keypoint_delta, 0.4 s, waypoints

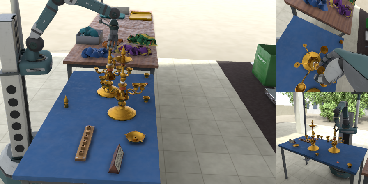R -163 614 1970, -25 80 -54, 35 60 72, 32, tips 15 23 124, 22 69 125, 4 72 125. Base. Camera 931, 2 42 91, 100 -4 0

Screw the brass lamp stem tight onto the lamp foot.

R438500498660502504590497497t500501500m500501500 B500500500
